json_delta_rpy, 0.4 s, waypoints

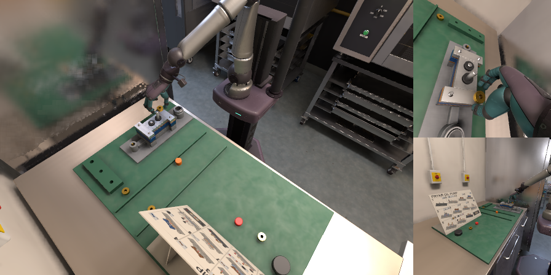R 448 -151 113, 0 0 -100, 94 -35 0, 41, tips 15 18 125, 24 74 125, 6 74 125, -10 41 66, -21 39 59. Base. Camera 849 449 817, -47 -38 -79, -65 76 2

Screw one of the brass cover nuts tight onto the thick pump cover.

{"arm": {"position": {"x": -5.2, "y": 2.7, "z": -1.1}, "grip": 0.27, "thumb": {"thumb_x": 0.1, "thumb_y": 8.1, "thumb_z": 0.0}, "index": {"index_x": 0.0, "index_y": -7.3, "index_z": 0.0}, "middle": {"middle_x": 0.0, "middle_y": -8.4, "middle_z": 0.0}, "ring": {"ring_x": -0.1, "ring_y": -0.3, "ring_z": 0.4}, "little": {"little_x": 0.8, "little_y": 0.1, "little_z": 0.1}}}
